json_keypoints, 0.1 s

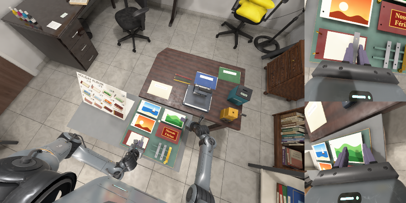R 483 -153 68, 37 41 -83, -1 -90 -44, 44. L 201 109 73, 55 -1 -84, -1 -100 0, 17. Base. Camera 212 20 978, 34 13 -93, 35 -94 0
{"right": {"points": [438.1, -201.8, 167.7, 483.2, -124.5, 81.7, 482.4, -181.6, 53.4]}, "left": {"points": [135.5, 109.2, 173.6, 201.0, 90.2, 73.2, 201.4, 127.1, 73.2]}, "base": [0.0, 0.0, 0.000]}

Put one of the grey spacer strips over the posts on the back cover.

{"right": {"points": [438.2, -202.1, 167.7, 483.4, -124.8, 81.7, 482.5, -182.0, 53.5]}, "left": {"points": [134.4, 159.3, 170.8, 199.8, 147.9, 70.3, 200.2, 168.3, 70.4]}, "base": [0.0, 0.1, 0.000]}
